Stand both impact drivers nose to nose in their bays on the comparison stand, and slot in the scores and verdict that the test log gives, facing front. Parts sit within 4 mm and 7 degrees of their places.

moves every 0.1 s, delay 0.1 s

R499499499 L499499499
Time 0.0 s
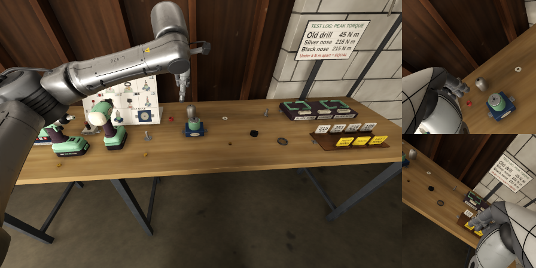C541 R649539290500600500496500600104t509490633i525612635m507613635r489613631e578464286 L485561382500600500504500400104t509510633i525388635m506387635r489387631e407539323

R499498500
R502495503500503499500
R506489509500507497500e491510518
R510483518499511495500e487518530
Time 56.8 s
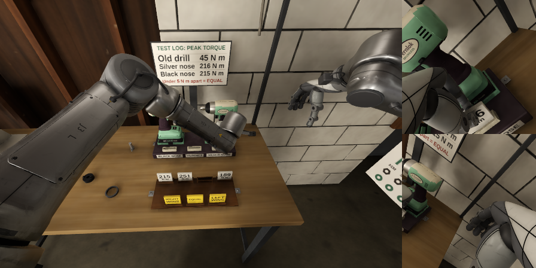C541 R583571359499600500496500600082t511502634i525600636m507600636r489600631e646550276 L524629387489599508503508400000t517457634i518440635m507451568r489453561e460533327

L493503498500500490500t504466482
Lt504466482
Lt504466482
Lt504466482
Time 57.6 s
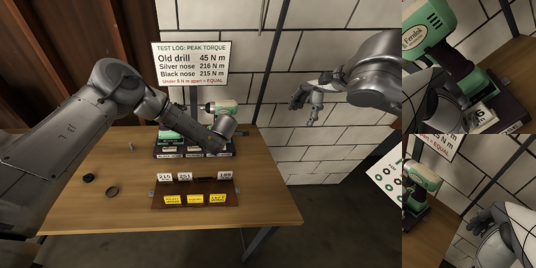C541 R583571359499600500496500600082t511502634i525600636m507600636r489600631e647550275 L523630387500600508504508400000t517458634i518439636m507451568r489453561e452536328

L499500499
Lt500500499i500500499
L499498498t500502500i500498500
L499493498t499508500i499493500m500501503r500501503
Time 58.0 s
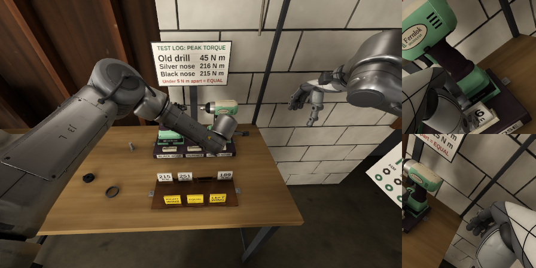C541 R583571359499600500496500600082t511502634i525600636m507600636r489600631e647550275 L523631387500600508504508400000t517459634i518437635m507451568r489453561e452536328

L498487497t498512500i498490500m500501505r500501506
L497479493t499508500i499493500m500501508r500501506e498484498
L495475487i499498500m499500505r500501505e496478497
L487477479m499499504r500502504e488477497
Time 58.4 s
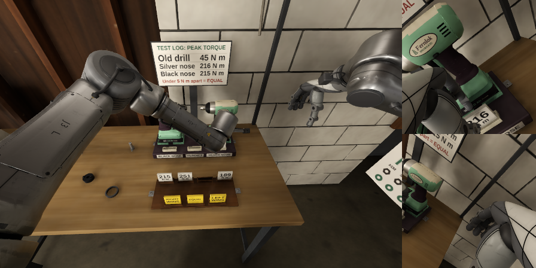C541 R583571359499600500496500600082t511502634i525600636m507600636r489600631e647550275 L522625385500600509504508400014t515470634i516427635m507453574r489455567e450532327

L476484473499500500500m500500502r500502504
L464492470498500500500m500500502
L455499470i500501500m500500502r500500501e461489497
L450503470497500501500m500500502e458491495
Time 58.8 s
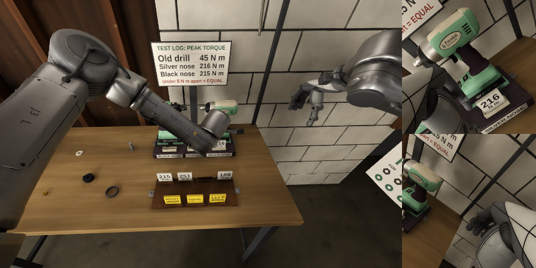C541 R583571359499600500496500600082t511502634i525600636m507600636r489600631e646550276 L512619375500600508504508400014t515470634i516428635m507453577r489457571e441523327

L449503469m500500502e457492493
L449503469497500501500m500500502e456496492
L450503469497500500500e455498490
L450504469497500500500e455498487
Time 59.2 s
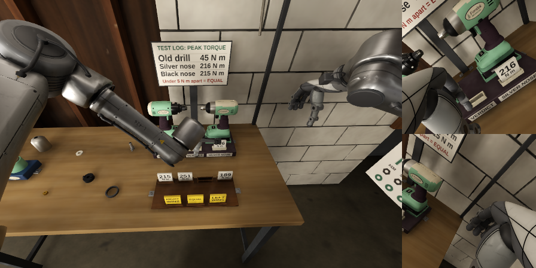C541 R583571359499600500496500600082t511502634i525600636m507600636r489600631e647550275 L492620362500600505504505400013t515470634i516428635m507453579r489457571e423520323

L449504469497500500500e455499484
L449504470e455500482
L452505472498500501500e456502481
L461510476498500501500e465508485
